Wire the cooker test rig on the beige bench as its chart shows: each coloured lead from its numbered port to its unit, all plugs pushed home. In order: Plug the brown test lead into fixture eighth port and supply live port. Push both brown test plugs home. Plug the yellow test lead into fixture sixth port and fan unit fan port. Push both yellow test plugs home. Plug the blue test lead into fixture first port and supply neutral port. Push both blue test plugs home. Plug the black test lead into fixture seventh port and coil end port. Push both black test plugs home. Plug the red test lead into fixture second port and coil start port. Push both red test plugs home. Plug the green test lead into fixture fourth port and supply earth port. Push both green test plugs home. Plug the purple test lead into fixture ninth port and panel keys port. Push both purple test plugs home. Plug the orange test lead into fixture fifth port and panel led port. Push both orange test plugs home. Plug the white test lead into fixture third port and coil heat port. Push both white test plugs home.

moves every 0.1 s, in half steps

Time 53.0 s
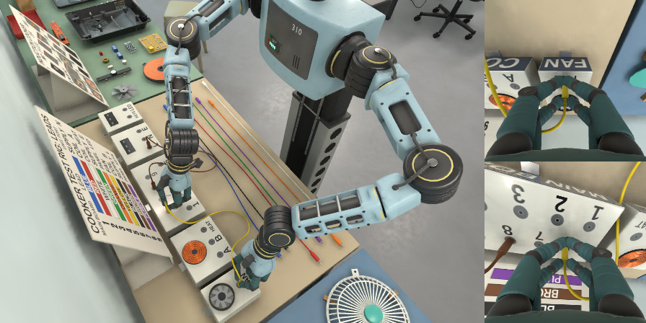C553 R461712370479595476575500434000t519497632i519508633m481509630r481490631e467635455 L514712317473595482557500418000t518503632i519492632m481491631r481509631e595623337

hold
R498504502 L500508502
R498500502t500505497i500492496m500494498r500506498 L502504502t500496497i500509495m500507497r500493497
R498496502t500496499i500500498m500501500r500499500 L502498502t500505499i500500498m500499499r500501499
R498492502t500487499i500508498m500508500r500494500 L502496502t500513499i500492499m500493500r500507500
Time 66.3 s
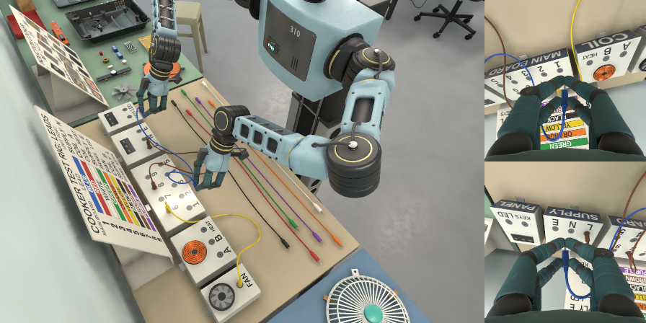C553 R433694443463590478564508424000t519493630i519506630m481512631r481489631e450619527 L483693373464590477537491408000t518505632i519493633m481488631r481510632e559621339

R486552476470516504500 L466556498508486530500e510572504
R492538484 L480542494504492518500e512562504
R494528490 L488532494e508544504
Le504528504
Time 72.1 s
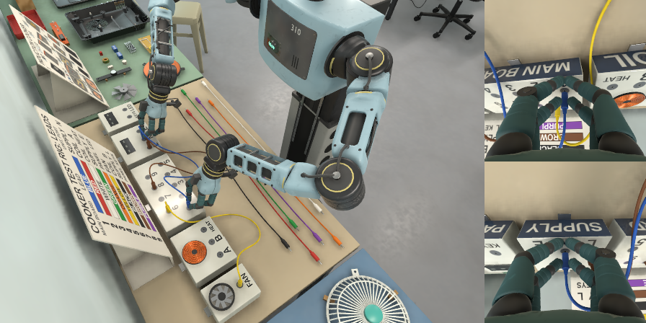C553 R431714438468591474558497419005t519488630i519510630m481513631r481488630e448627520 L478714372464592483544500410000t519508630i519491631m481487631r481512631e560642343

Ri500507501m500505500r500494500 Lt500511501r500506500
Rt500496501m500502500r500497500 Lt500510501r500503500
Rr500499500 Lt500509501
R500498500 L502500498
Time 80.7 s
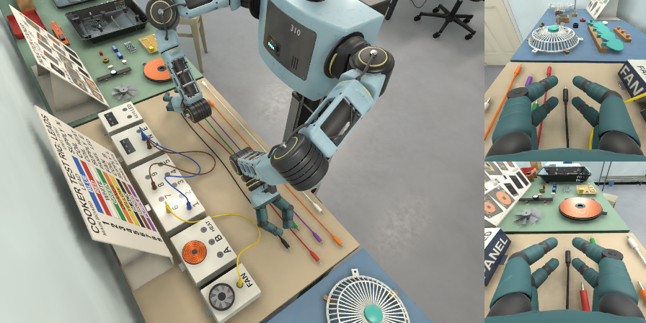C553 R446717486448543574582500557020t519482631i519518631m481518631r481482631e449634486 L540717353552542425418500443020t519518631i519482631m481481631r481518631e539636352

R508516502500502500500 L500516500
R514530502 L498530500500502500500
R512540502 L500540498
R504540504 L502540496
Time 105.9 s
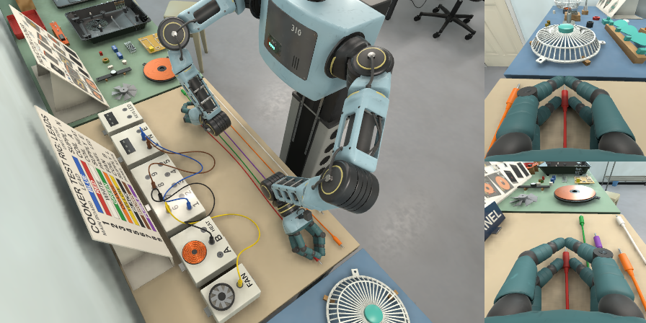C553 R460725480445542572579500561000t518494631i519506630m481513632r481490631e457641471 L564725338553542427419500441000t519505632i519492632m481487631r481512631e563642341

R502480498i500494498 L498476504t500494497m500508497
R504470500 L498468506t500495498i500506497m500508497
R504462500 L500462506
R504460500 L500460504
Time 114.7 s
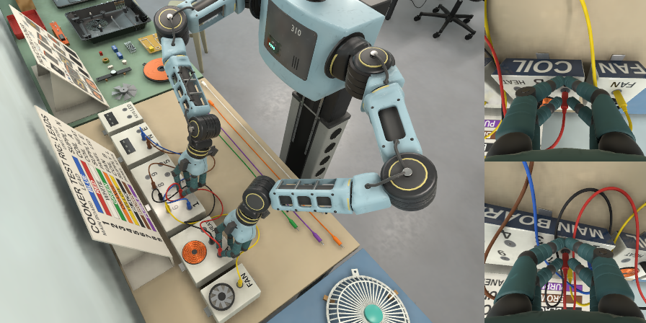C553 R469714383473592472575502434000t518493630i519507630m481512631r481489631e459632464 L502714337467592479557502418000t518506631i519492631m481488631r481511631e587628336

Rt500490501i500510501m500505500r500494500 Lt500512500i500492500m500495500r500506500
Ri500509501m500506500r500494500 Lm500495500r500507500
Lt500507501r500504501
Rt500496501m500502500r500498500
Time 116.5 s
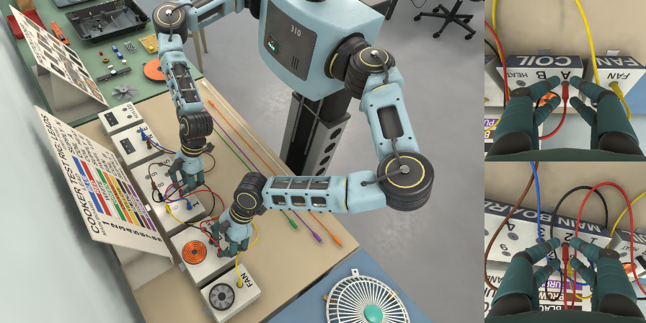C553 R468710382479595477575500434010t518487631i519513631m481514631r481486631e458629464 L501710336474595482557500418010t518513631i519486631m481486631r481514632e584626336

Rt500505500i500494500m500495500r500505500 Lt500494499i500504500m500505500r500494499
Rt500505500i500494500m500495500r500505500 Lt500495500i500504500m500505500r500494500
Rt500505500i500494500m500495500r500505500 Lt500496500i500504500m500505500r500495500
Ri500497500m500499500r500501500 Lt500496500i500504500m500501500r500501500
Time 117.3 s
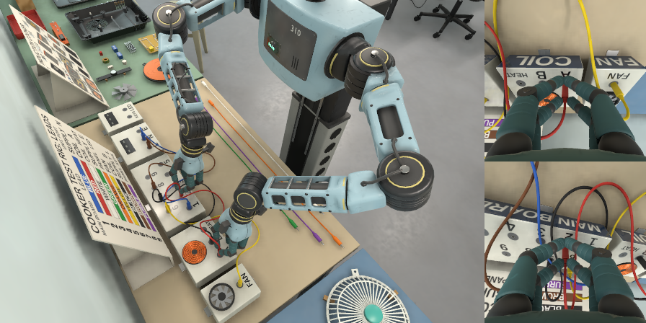C553 R468710382479595477575500434000t518495630i519505631m481508631r481492631e458630464 L501710336474595482557500418000t518504632i519491632m481489631r481511631e584626336

R502502504m500469480r500531480 L502502502t500498499i500506499
R502504504 L502504502t500493496i500511495m500508497r500492497
R502508502 L500508502t500485492i500522488m500519491r500481491
R500512502 L500512502t500479487i500531479m500528483r500472483
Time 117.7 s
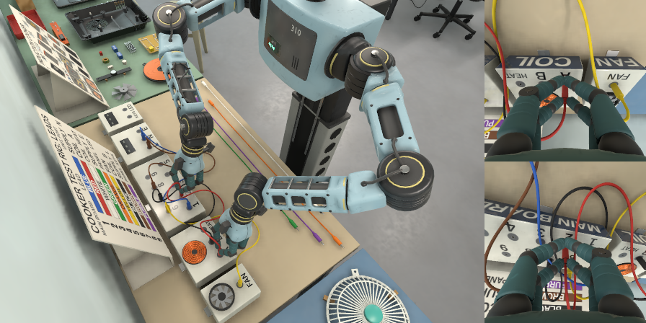C553 R469710383479595476575500434000t518495630i519505631m481508631r481492631e458630464 L501710336474595482557500418000t518504632i519493632m481491630r481509630e584627336

R500516502 L500514502t500477486i500533477m500530481r500470481
R500520502 L500518500t500478486
R500520502 L500518500
R500522502 L500520500
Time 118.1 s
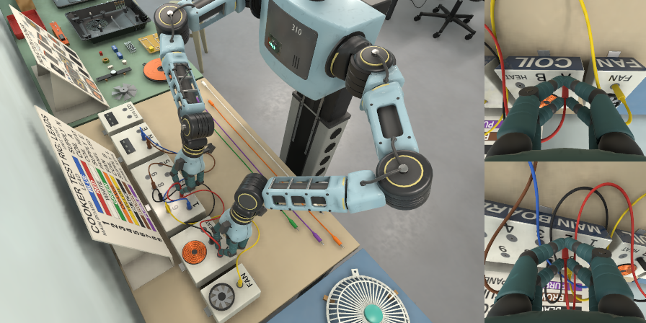C553 R469711383479595476575500434000t518495630i519505631m481508631r481492631e459630463 L501712336474595481557500418000t518503631i519493632m481491630r481508630e583627336

L500516500
Lm500529482
hold
hold
R500508502t500516491i500474482m500473483r500527483 L502506502t500481488i500529480m500526484r500474484
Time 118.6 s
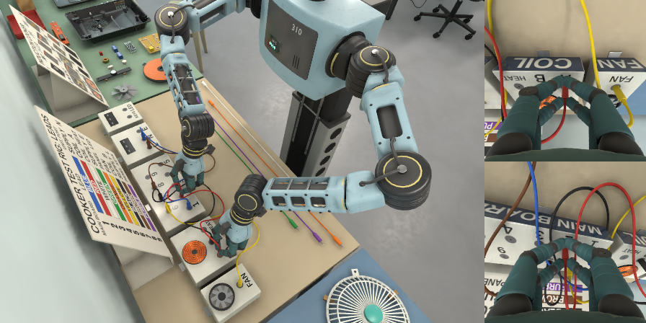C553 R469712383479595475575500434000t518495630i519505631m481508630r481492631e459631463 L501712336473595481557500418000t518503631i519493632m481492630r481508630e583628336

R500504504t500505496i500488492m500486492r500513492 L502502502t500494495i500515490m500513493r500487493
R500500504t500492500i500506499m500503499r500496499 L502498502t500510500i500496498m500497500r500504500
R498496504t500487502i500513501m500510501r500490501 L502494502t500515500i500489499m500490501r500510501
Rt500489502m500511501r500489501 Lm500490501r500511501
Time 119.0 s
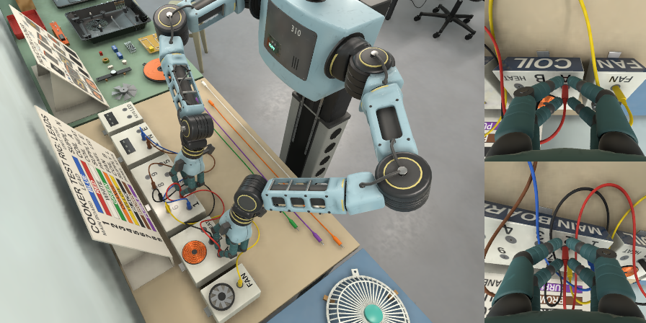C553 R468712383479595476575500434009t518486631i519512630m481513630r481487630e459631464 L501712336474595482557500418009t518513631i519488630m481486630r481513630e584628336

R500494504m500511501r500490501 Lm500490502r500510502
Rm500504500r500496500 Lm500496501r500504501
Ri500502500 Lm500499500r500501500
Rm500498500r500501500 Lm500501500r500499500
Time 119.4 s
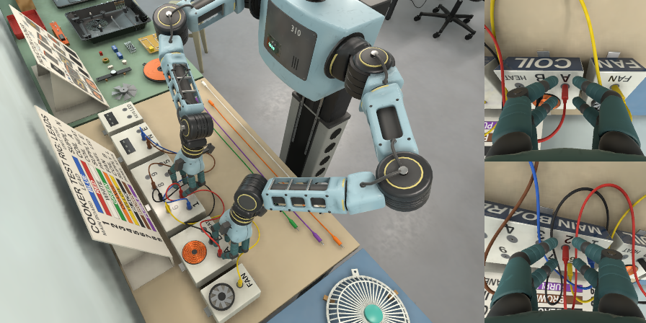C553 R468711383479595477575500434020t518482631i519518631m481519631r481481631e458630464 L501711336474595482557500418019t518518631i519482631m481481631r481519631e584627336

hold
R500498502 L500498502r500499500
R502492504 L502492504
R504484506 L506482506
R508470512 L510470510
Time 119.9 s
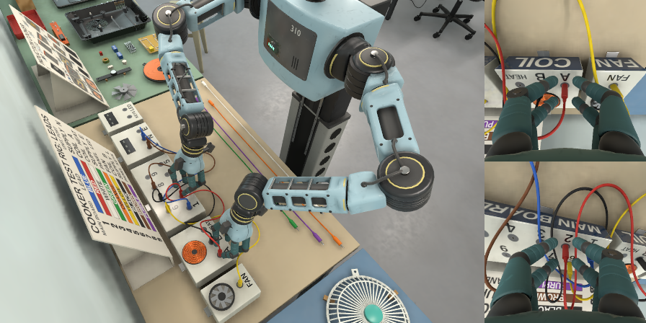C553 R469710383479595477575500434020t518482631i519518631m481518631r481481631e458630464 L501710336474595482557500418019t518518631i519482631m481481631r481519631e584627336

R512460516 L514460512
R512458516 L514462512
R508462516 L512468510500502498500
R506460526506498500500 L510468510500504494500
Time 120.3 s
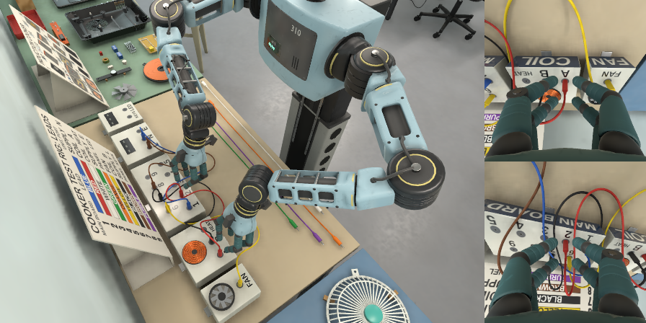C553 R470704385479595476575500434020t518482631i519518631m481518631r481481631e456627466 L503705338475595482557500418020t518518631i519482631m481481631r481519631e588625336

R504454542510494500500 L512462510498508490500
R499446570520488498500e478456532 L520452516496516480500e494480498
R497446596530480498500 L532446524494524470500e490472496
R491448624542472496500 L546444532492534458500e482470496
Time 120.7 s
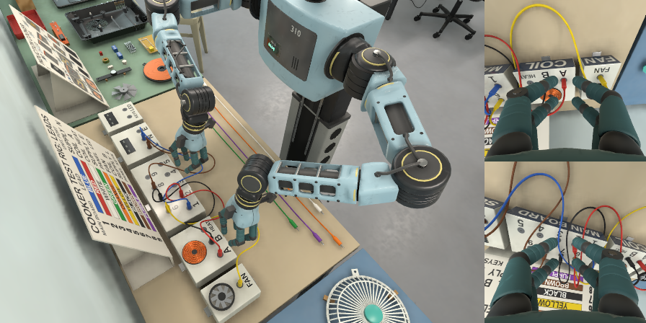C553 R470696396481597485580507440020t518482631i519518631m481518631r481481631e453621471 L507697340483597482549492413020t518518631i519482631m481481631r481518631e588622336

R485454644552464496500 L558446540492542448500e472476496
R481462656560460496500 L566454546490546440500
R479472662562458496500 L570462549490548438500
R479480664564458496500 L572474553488550436500
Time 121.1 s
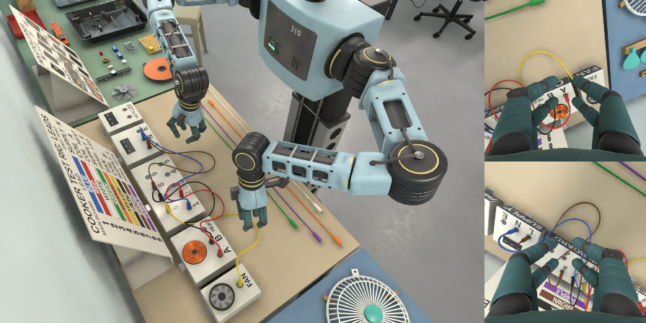C553 R467690421483598511591520463020t518482631i519518631m481518631r481481631e449614481 L518690347508597478521476405020t518518631i519482631m481481631r481518631e584619335

R479488664564458496500 L574484553488550436500
R477496664566458496500e492484542 L574496555488550434500
R477502664566458496500e494490538 L572506555488550434500
R477508662566458496500e494492538 L570516555488550436500
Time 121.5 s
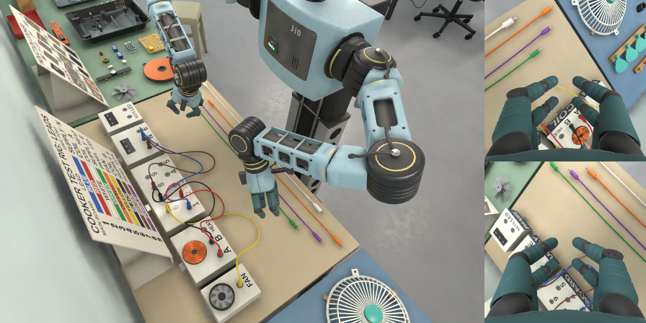C553 R463689447479590539596526493020t518482631i519518631m481518631r481481631e447611490 L530690355532588466485469406020t518518631i519482631m481481631r481518631e575619335

R479514660566458496500e494500534 L566526556488550436500e400502515
R479522658564460496500e496508528 L564536552488550436500e390510525
R479530656564460498500e496514522 L558544550488550436500e378514537
R479540654564458498500e496524512 L554554546488550438500e372526549
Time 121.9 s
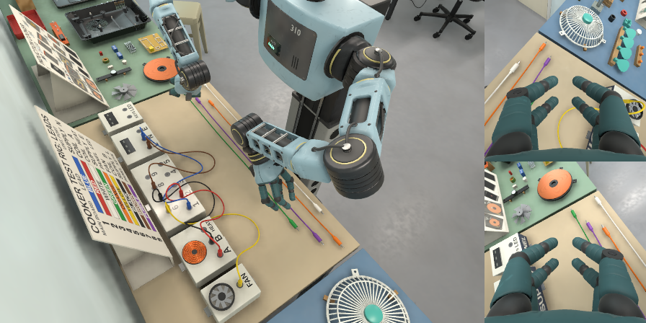C553 R459693472469573561595522523020t518482631i519518631m481518631r481481631e446612496 L540695363549571449450475417020t518518631i519482631m481481631r481518631e559620338

R481548650564458496500 L548562544490550438500
R485558640562460496500 L540568538490548442500e389562571
R487568626558462496500 L530572532492544446500e397564581
R491574604548468498500e504574484 L522570524492536456500e419564577
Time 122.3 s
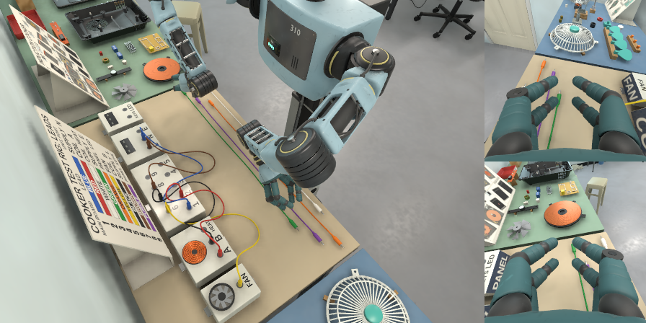C553 R456702494456552573588508547020t518482631i519518631m481518631r481481631e446618496 L546706368553550432425491435020t518518631i519482631m481481631r481518631e540629349

R493576584536474498500e506586500 L516564518494528466500e442558566
R498572560524484500500e508582508 L510554512496518478500
R500566542512490500500e508566512 L508546506
R502552526 L506534504
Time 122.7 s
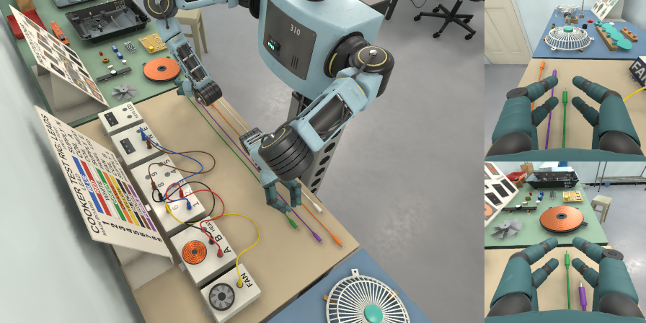C553 R455713503449542575583501556020t518482631i519518631m481518631r481481631e447631496 L547714370552542425418499443020t518518631i519482631m481481631r481518631e532637358

R502538514 L504524500
R504524506 L502514500
hold
hold
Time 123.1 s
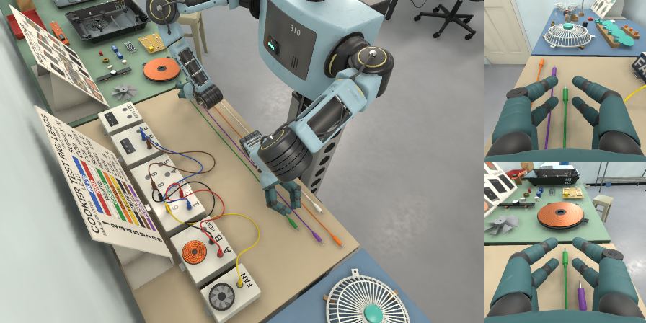C553 R455717504449542575583500556020t518482631i519518631m481518631r481481631e448635496 L547717370552542425418500443020t518518631i519482631m481481631r481518631e532639359

R502500500
L502500502
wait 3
R502498498 L502500498
L504500498
hold
hold
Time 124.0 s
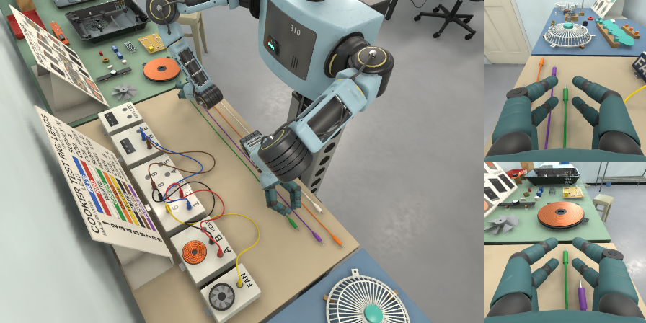C553 R455717504449542575583500556020t518482631i519518631m481518631r481481631e448635496 L547717370552542425418500443020t518518631i519482631m481481631r481518631e532639359

L502500500
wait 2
R506516496500498500500 L500516500500502500500
R508532494 L498532500
R508542496 L500542498
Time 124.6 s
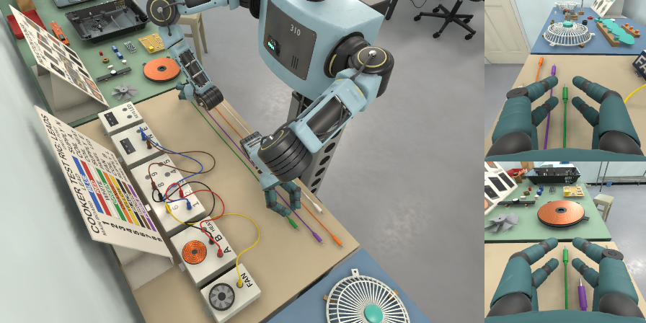C553 R455719504448542575582500557020t518482631i519518631m481518631r481481631e448636495 L547719370551542425418500443020t518518631i519482631m481481631r481518631e532641360

R502540502500498500500 L504540494
R496530510 L508532490
R492520516e502512512 L512522486
R490512520e500506522 L516512482
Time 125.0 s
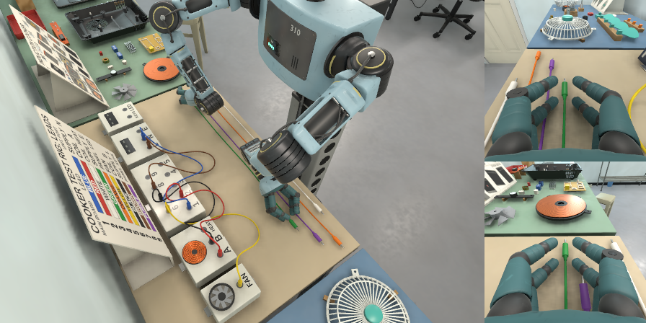C553 R454725504448542574582500557020t518482631i519518631m481518631r481481631e450640494 L548725368551542425417500444020t518518631i519482631m481481631r481518631e533644361

R488508522e498504528 L518508478
R486504522e498500528 L518504478
R488502522e498500526 L516502480
R490502516 L510502486
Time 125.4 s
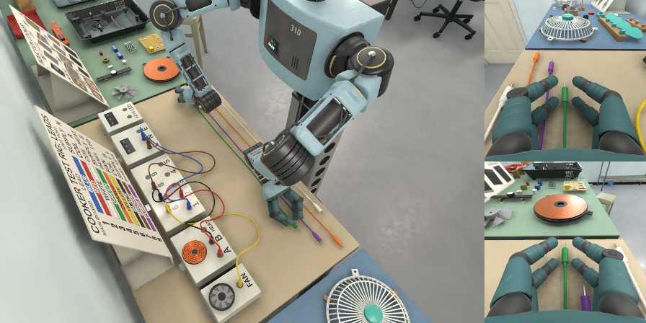C553 R452725508448542574582500557020t518482631i519518631m481517631r481481631e449640498 L550725365551542425417500444020t518518631i519482631m481482631r481518631e534644359

Rm500501501
hold
Rm500502501
R500502502r500500501
hold
Rt500506500i500495500m500497501r500504501 Lt500496500i500504500m500505500r500495500
